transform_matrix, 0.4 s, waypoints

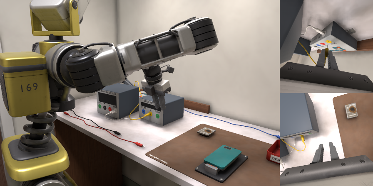R 424 -50 124, 31 6 -95, 18 -98 0, 20. L 565 376 97, 49 -62 -62, 78 62 0, 11. Base. Camera -177 -770 435, 55 79 -26, 82 -57 0
right matrix: 0.933 0.183 0.310 0.424 0.174 -0.983 0.057 -0.050 0.315 0.001 -0.949 0.124; gripper: 0.020
left matrix: -0.387 0.782 0.489 0.565 0.480 0.624 -0.617 0.376 -0.787 -0.004 -0.616 0.097; gripper: 0.011
base: 0.000 0.000 0.000

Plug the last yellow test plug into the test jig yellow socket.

left matrix: -0.382 0.781 0.494 0.566 0.483 0.624 -0.614 0.376 -0.788 0.005 -0.616 0.083; gripper: 0.000
